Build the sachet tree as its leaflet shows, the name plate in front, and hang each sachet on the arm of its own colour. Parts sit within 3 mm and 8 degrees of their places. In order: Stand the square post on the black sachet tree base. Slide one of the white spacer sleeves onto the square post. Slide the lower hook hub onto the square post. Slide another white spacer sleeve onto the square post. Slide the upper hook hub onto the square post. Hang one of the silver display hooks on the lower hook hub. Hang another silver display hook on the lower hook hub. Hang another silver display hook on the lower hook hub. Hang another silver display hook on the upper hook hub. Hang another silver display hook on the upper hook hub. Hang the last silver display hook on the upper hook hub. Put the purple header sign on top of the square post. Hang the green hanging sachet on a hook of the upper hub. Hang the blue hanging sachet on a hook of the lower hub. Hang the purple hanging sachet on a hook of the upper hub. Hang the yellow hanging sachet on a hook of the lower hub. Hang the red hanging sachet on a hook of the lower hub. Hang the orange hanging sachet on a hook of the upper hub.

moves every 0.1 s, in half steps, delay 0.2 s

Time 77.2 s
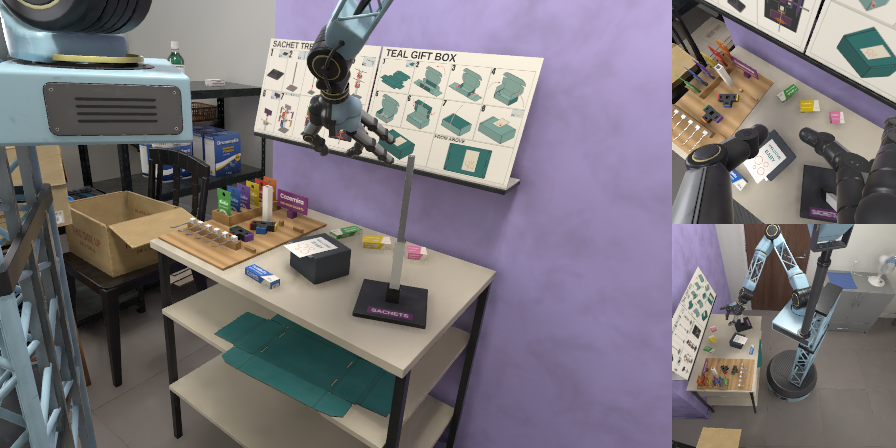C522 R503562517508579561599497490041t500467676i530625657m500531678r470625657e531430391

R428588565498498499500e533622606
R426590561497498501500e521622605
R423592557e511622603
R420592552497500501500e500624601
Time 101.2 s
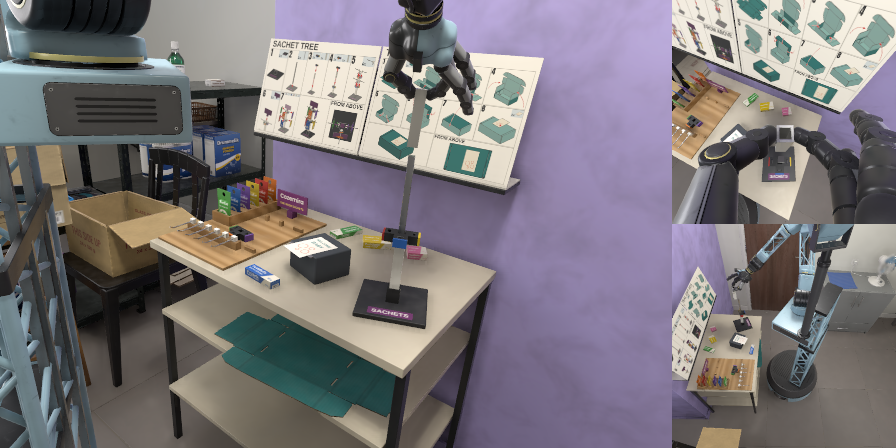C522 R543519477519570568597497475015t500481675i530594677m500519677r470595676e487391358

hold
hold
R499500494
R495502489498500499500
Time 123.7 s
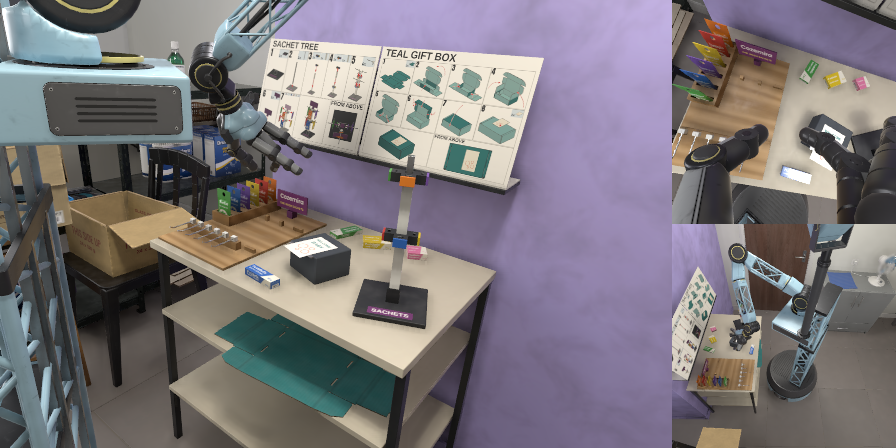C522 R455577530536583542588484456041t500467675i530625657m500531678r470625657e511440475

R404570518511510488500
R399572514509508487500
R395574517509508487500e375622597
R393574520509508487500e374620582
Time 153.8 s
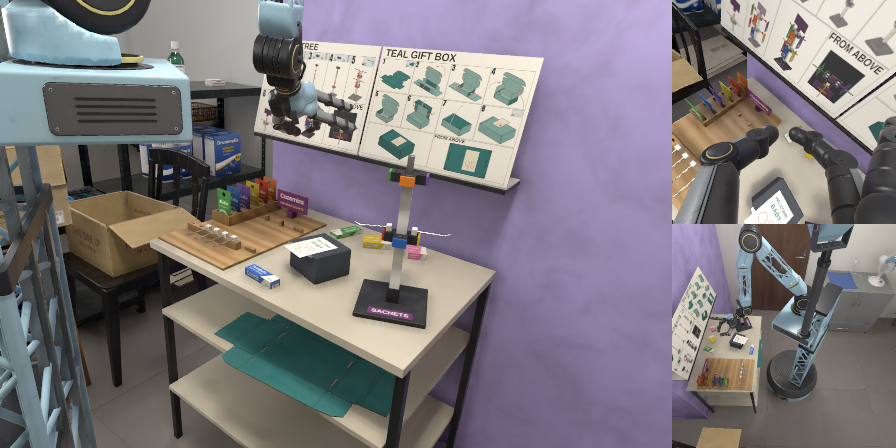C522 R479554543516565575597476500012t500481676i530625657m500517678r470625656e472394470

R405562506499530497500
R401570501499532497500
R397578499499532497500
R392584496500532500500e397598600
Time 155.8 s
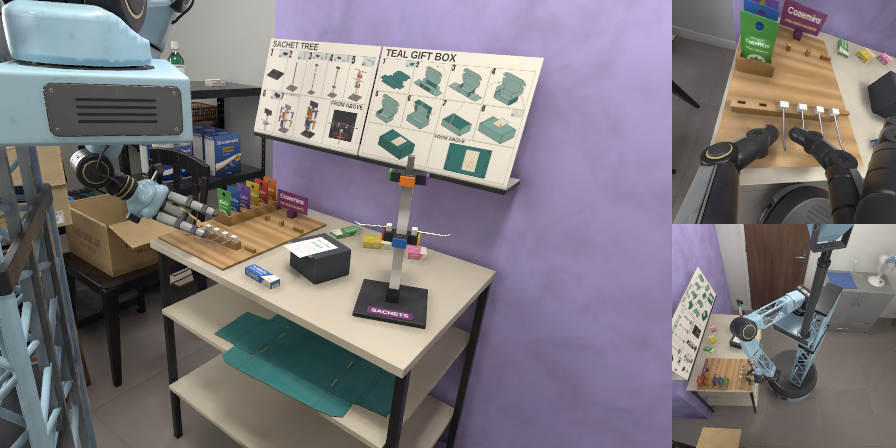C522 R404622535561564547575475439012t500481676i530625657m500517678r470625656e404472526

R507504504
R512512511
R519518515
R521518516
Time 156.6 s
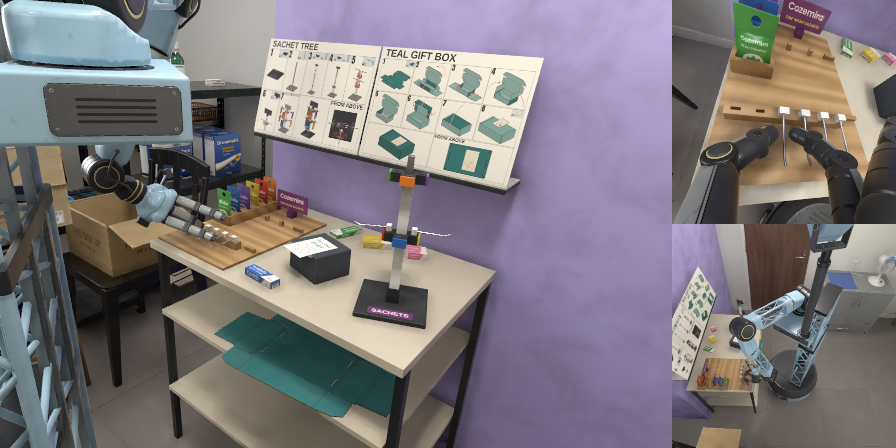C522 R409626538560564547575475439012t500481676i530625657m500517678r470625656e407475527

R505504503
hold
hold
hold
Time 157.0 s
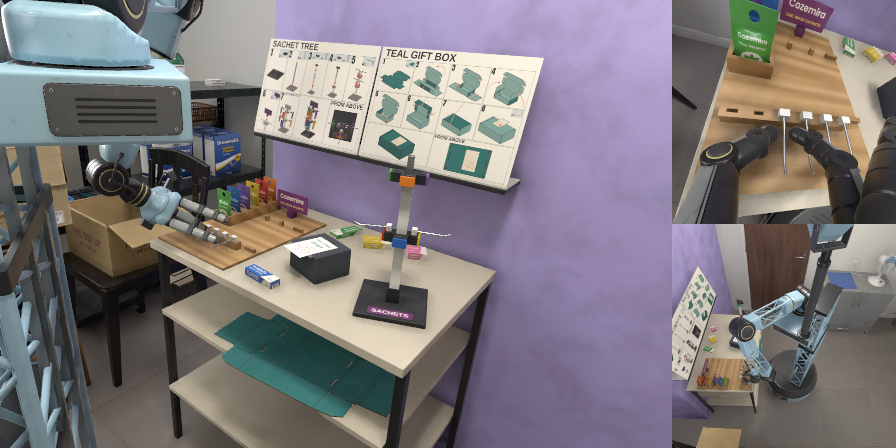C522 R410628539560564547575475439012t500481676i530625657m500517678r470625656e408477527

Rt500504500m500496500
Rt500505500m500494500
Rt500505500
Rt500505500m500494500
Rt500505500m500494500
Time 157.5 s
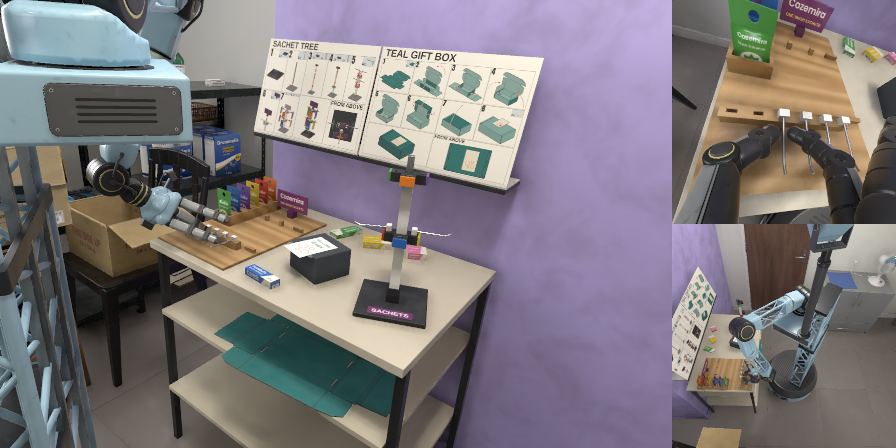C522 R410628539560564548575475439005t500484676i530625657m500513678r470625656e408477527

Rt500501500m500498499
Rt500503498i500498501m500494497r500497503
Rt500504497i500494505m500492495r500493506
R500498500i500492506m500492496r500493506
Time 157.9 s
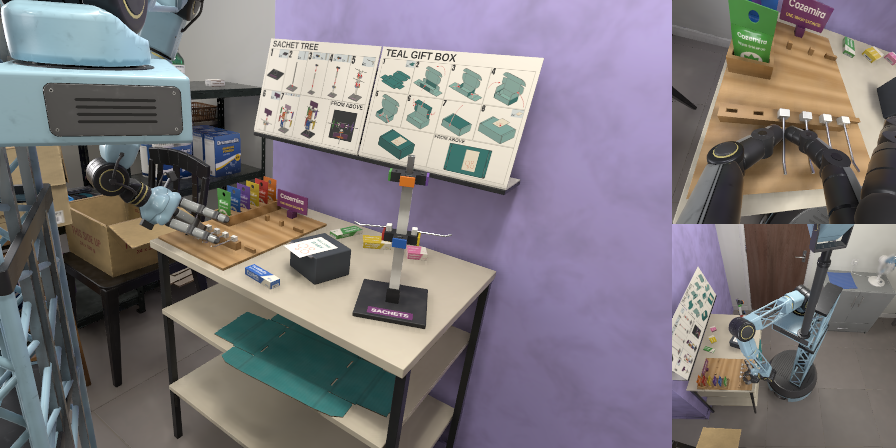C522 R410627539560564548575475439001t500486677i530625657m500511679r470625656e408476527

R500496500t500506498i500492506m500492497r500492506
R500488500i500492506r500492506
R498476499i500492505r500492506
R498470499i500492505r500492505
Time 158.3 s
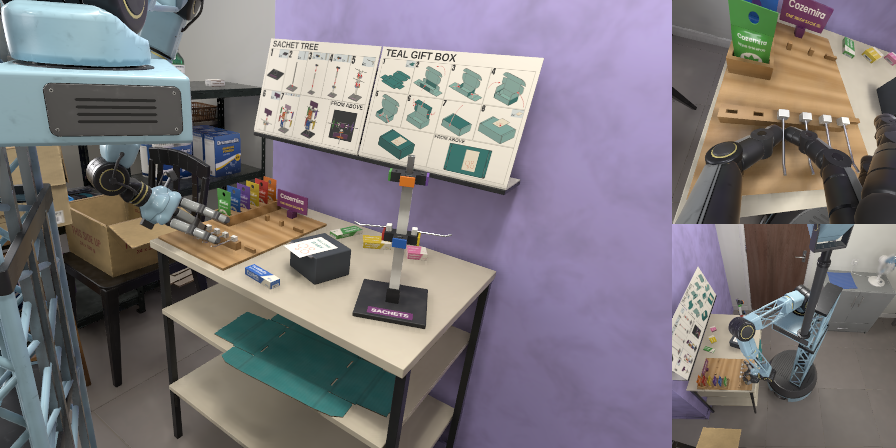C522 R410627540560564548575475439000t500487675i530616664m500510678r470617663e409476527

R501472498t500505498i500492505r500492505
R502478501i500494504r500493504
R502488501i500494504r500493504
Ri500494504r500494503
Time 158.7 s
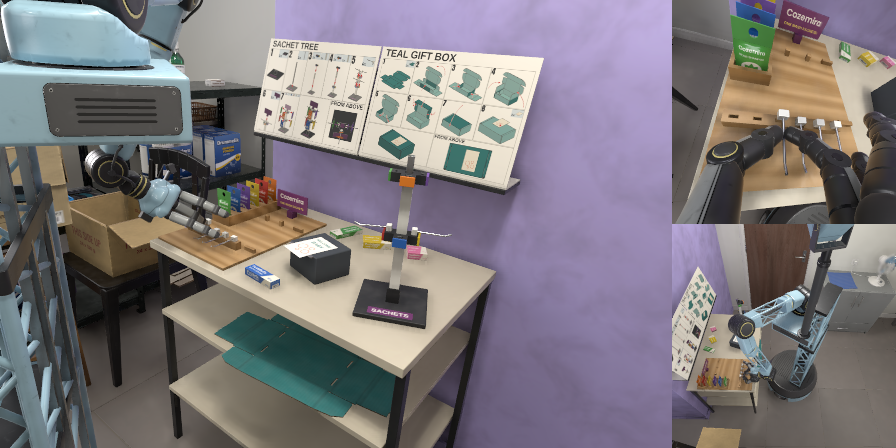C522 R410622539560564548575475439000t500487676i530607670m500510678r470607670e409472527

hold
hold
hold
R499490497e497488501
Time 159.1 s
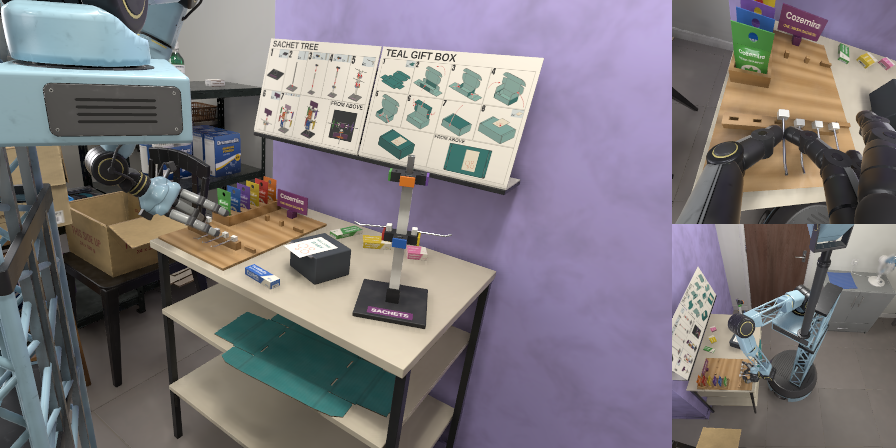C522 R410621540560564548575475439000t500487676i530601674m500510678r470601673e410470527

R498476499e497474501
R500460500e500458500
R500450500e501448498
R501450498e503448499
R500448500e503448499
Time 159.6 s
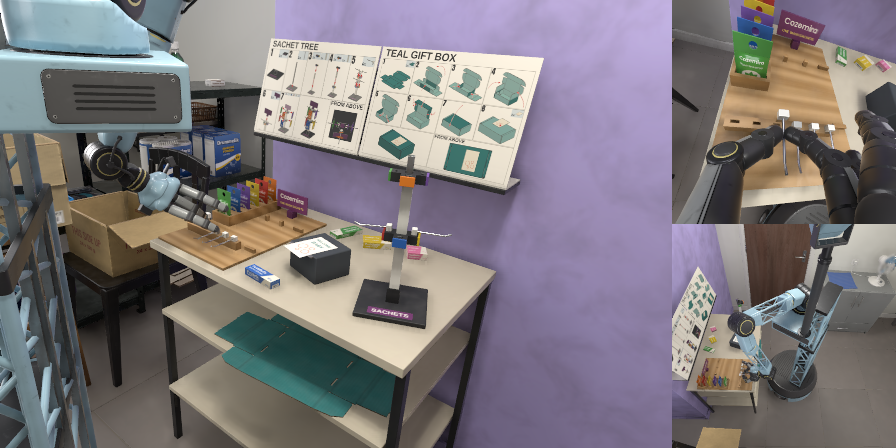C522 R410617540560564548575475439000t500487676i530600674m500510678r470600673e409466527

R500454500e502452501
R500452500e500450500
R501456498e500454500
R500458500e500458500
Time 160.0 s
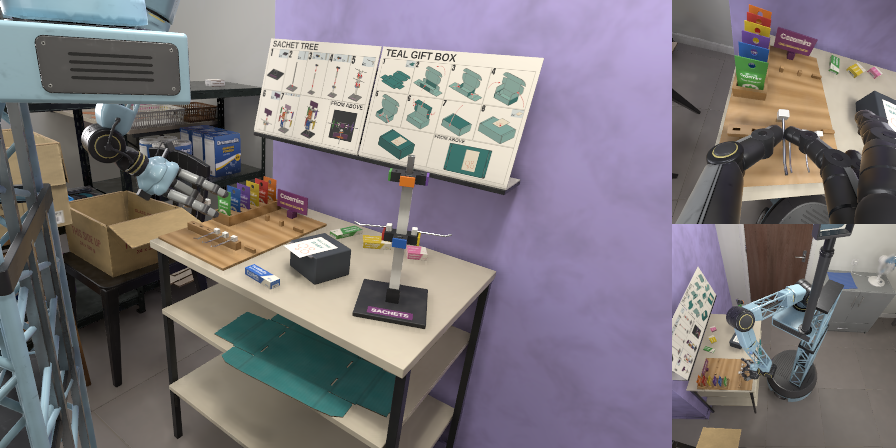C522 R410606540560564548575475439000t500487676i530600674m500510678r470600673e410456526

R500462500e500462500
R500470500e499466502
R501482498e499480502
hold
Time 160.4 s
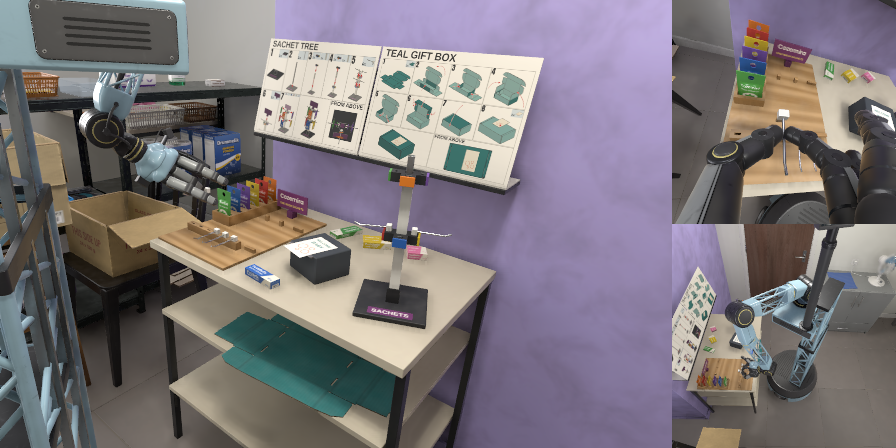C522 R410598540560564547575475439000t500487676i530600674m500510678r470600673e409447526

hold
R500500500
hold
hold
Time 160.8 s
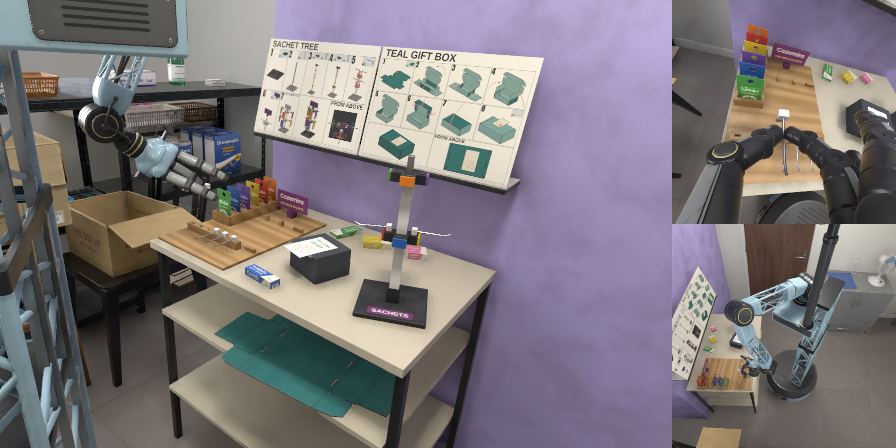C522 R410596539560564547575475439000t500487676i530600674m500510678r470600673e409445527

R504498498
R511498491
R535496476
R558496459499498502500
R584500443499496502500
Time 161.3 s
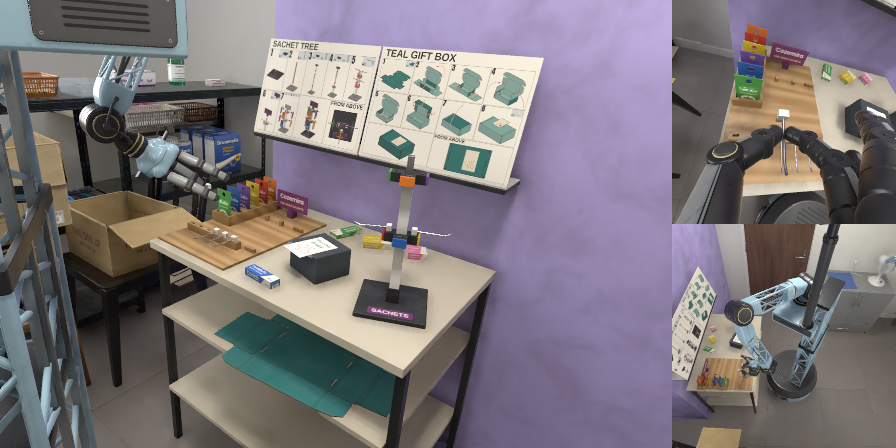C522 R412596538560564547575475439000t500487676i530600674m500510678r470600673e410445527

R597504430500494500500
R603508422498494499500
R602512419498492499500
R601514416498492499500e549540502
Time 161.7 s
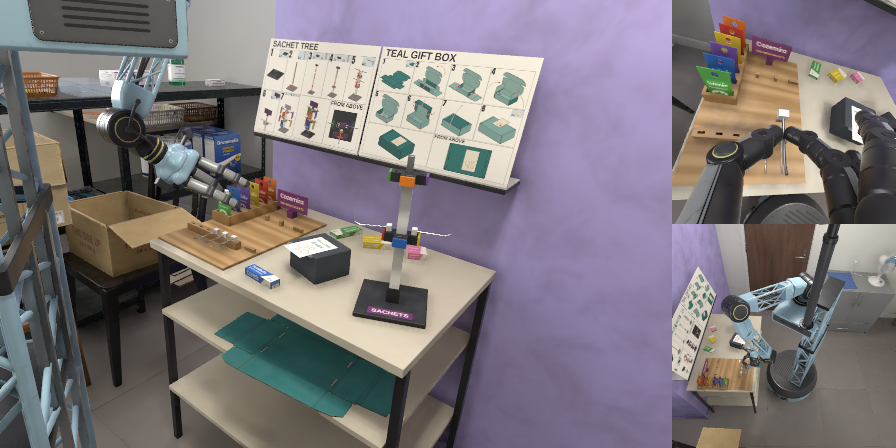C522 R428596527558565549577475441000t500487676i530600674m500510678r470600673e418445527

R598516414500490500500e549548502
R595514412500490500500e550554500
R594512409498488499500e556556499
R594508409498488499500e557560494
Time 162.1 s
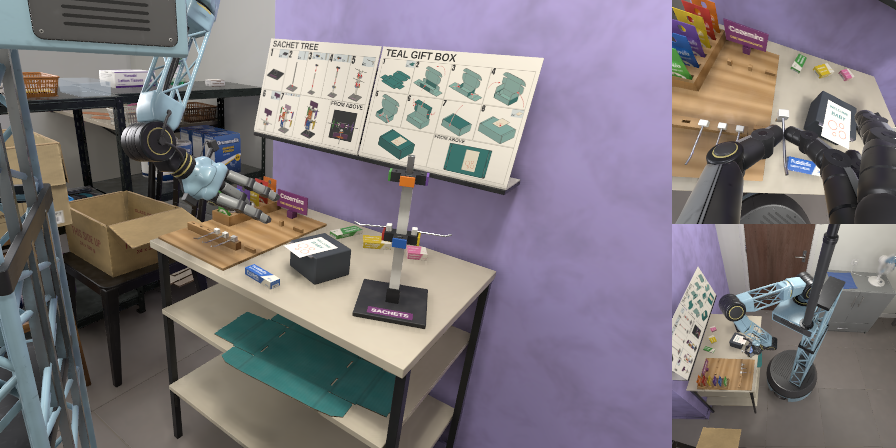C522 R448599510555565552581475447000t500487676i530600674m500510678r470600673e429452527

R594506409498490499500e556564492
R594504409500490500500e560566489
R594502409500490500500e560570485
R596496410498490499500e558568481
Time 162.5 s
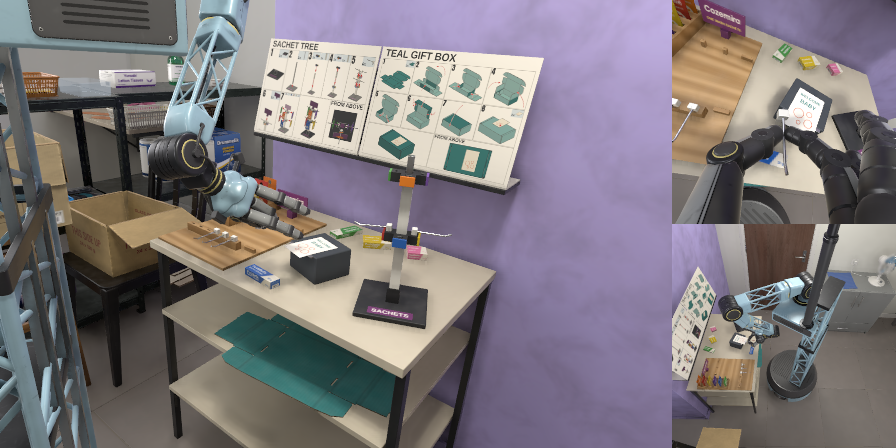C522 R467601492551566556585474454000t500487676i530600674m500510678r470600673e440464526

R595494412498490499500e562568476
R595492415498490499500e564566473
R600488415500492500500e568566466
R602484419500492500500e567560465
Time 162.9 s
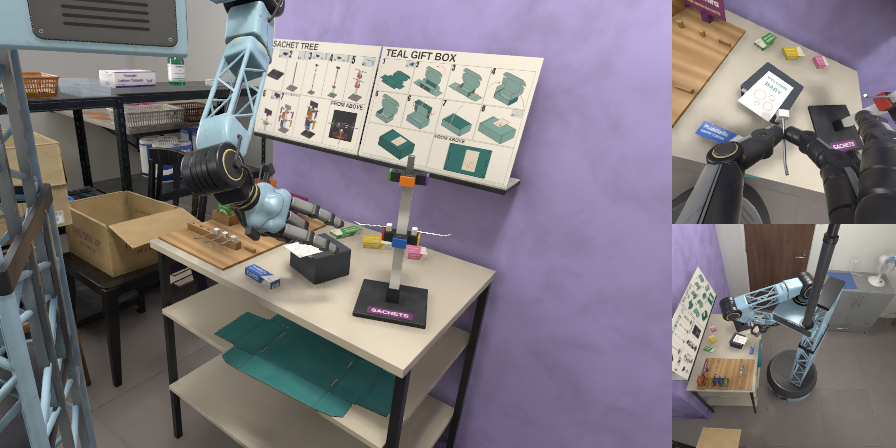C522 R486600475546567559588474461000t500487676i530600674m500510678r470600673e452478523

R603478425500492500500e568550463
R606474431499490497500e567544461
R610470436499492497500e567534461
R612462447498492499500e560520463
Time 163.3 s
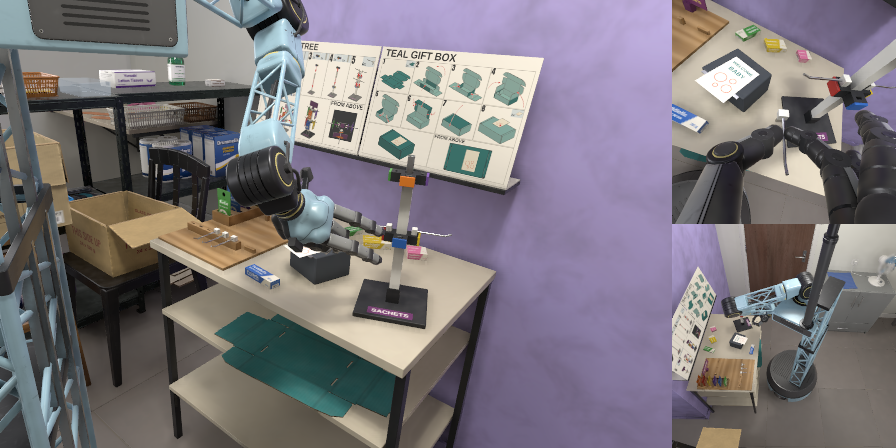C522 R506597459541567561591475466000t500487676i530600674m500510678r470600673e466489516

R612456462498492499500e555506467
R606452482499492497500e545488479
R594454496499494497500e536478486
R569462505e522476493
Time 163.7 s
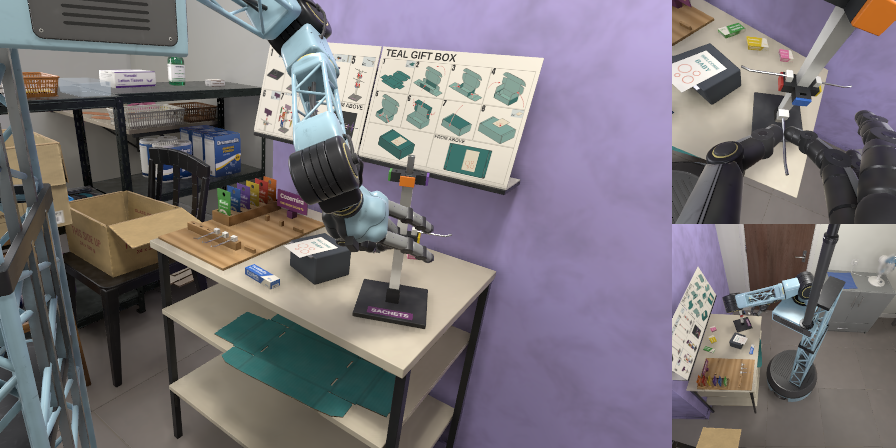C522 R528589449537568563593474473000t500487676i530600674m500510678r470600673e478494509

R539476507500498500500e507486500
R514488507e499490504
hold
hold
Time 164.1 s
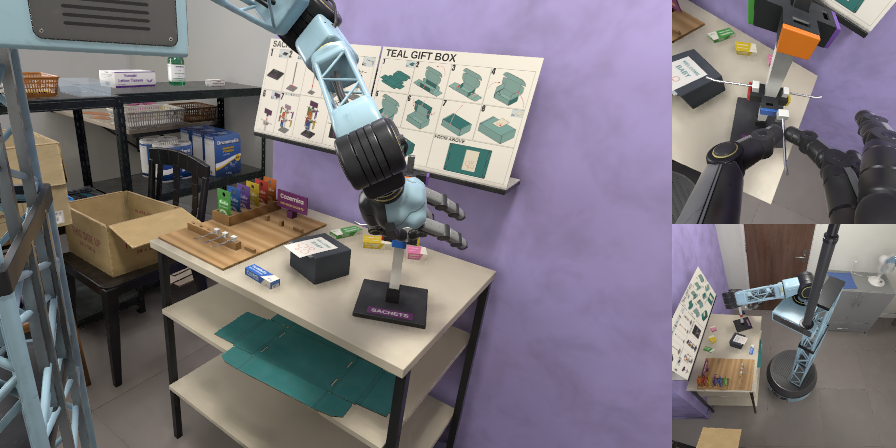C522 R540583450535568564594474476000t500487676i530600674m500510678r470600673e483491507

hold
R499500502
R497502508501502498500
R493502517503502499500
R489504527506504499500
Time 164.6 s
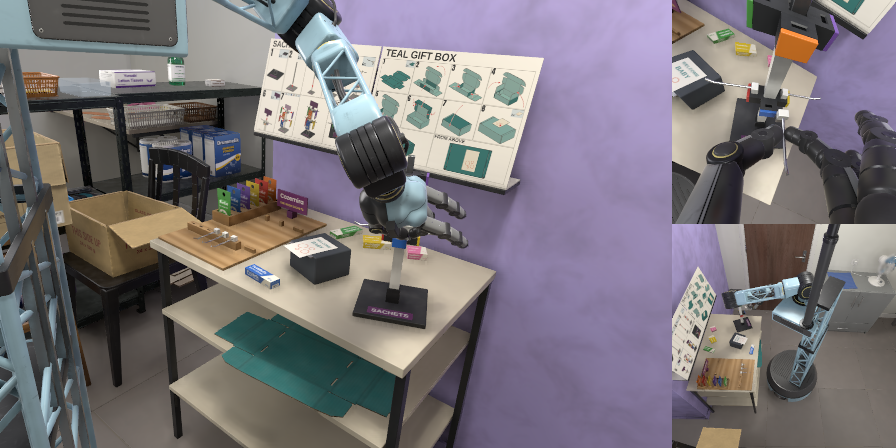C522 R541582451536568564593474476000t500487676i530600674m500510678r470600673e483490507

R489504531506504499500e485486512
R490504529506504499500e484486513
R491506521e489496505
R495510511503502499500e496500502
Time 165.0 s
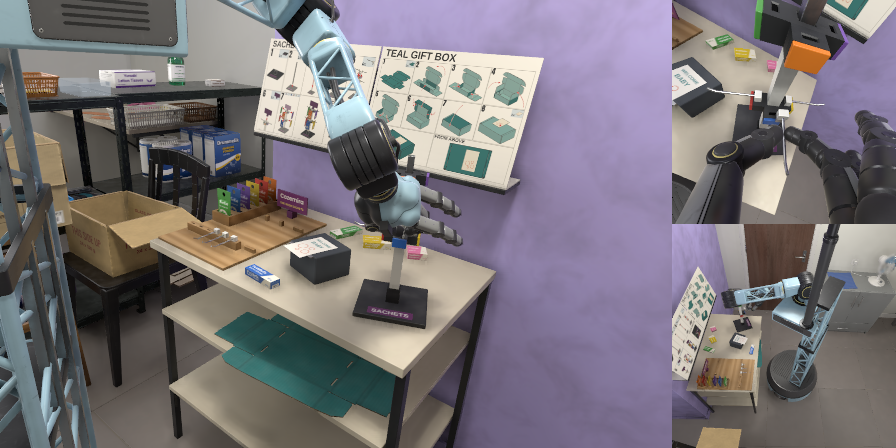C522 R539583455538565565592474473000t500487676i530600674m500510678r470600673e481487509

R498514503
R499512502
R500506500
R500504500
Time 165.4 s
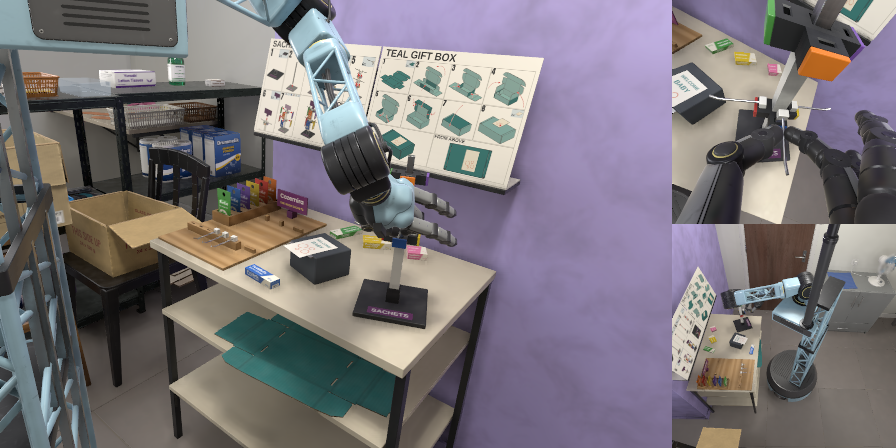C522 R538585458539564566592474471000t500487676i530600674m500510678r470600673e480487510

hold
hold
hold
R500502500
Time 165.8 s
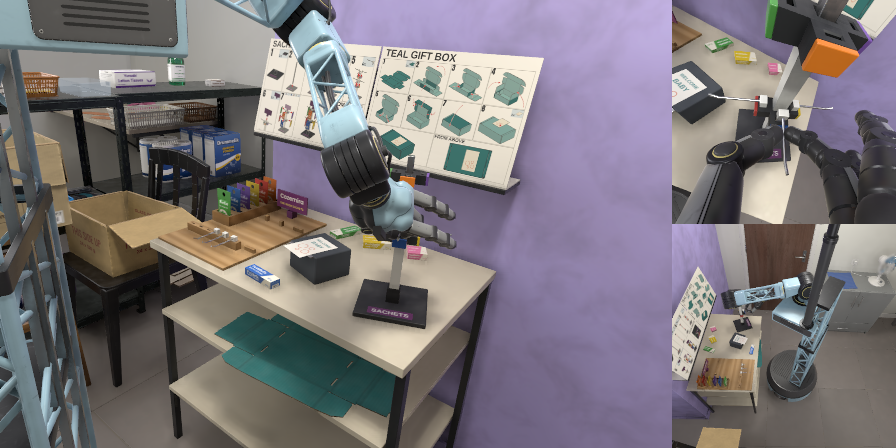C522 R538586458539564566592474471000t500487676i530600674m500510678r470600673e480487510

R500506500
R500512500
R500516500
R500514500
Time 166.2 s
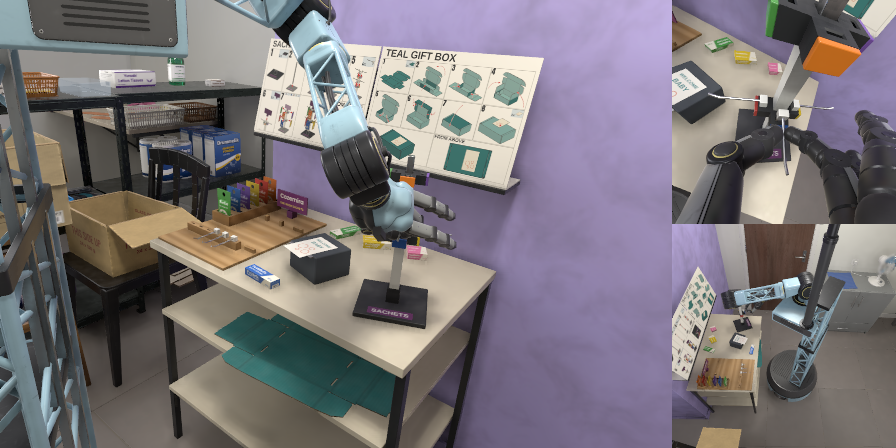C522 R538587458539564566592474471000t500487676i530600674m500510678r470600673e480487510

R500510500
hold
hold
hold
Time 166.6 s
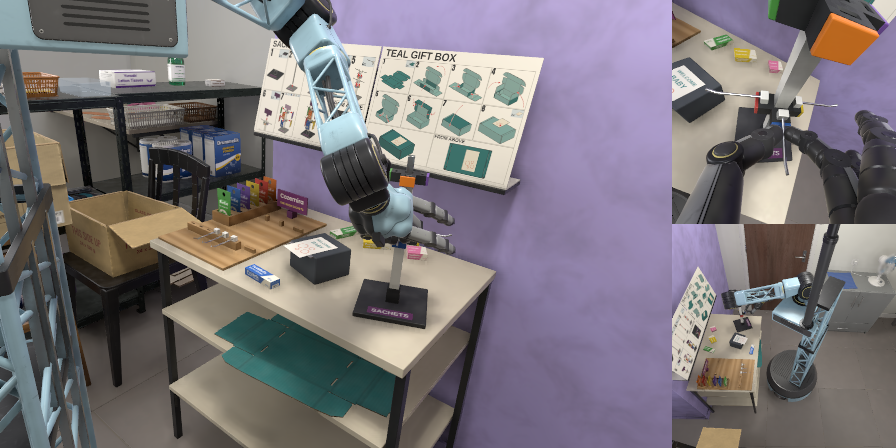C522 R538589459539564566592474471000t500487676i530600674m500510678r470600673e481489509

Rt500502499m500495498
Rt500501500m500499500e496506499
Rt500499500m500501500
Rt500499500
Rt500499500m500501500
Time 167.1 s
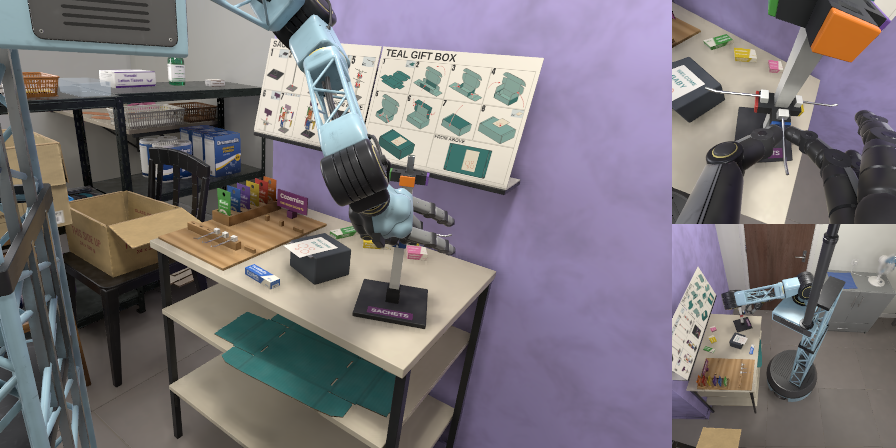C522 R538589459539564566592474471001t500487676i530600674m500511679r470600673e480489509

Rt500498500m500501500
Rt500494500i500502499m500505500r500502499
R499498497t500493499i500513492m500505499r500513493
R496492492t500495500i500516490r500516490
